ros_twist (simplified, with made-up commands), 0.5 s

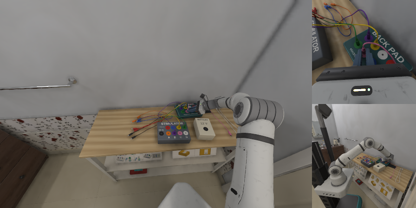R 570 440 56, -31 71 -64, 91 40 0, 11. Base. Head 46 43. Camera -20 209 663, 51 53 -68, 72 -69 0

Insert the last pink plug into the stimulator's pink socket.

twist: {linear: {x: 0.008, y: -0.018, z: 0.018}, angular: {x: -0.05, y: 0.02, z: -0.04}}
gripper: {position: 0.026}
cmd_vel: {linear: {x: 0.000, y: 0.000}, angular: {z: 0.000}}
head: {pan: 0.00, tilt: 0.00}
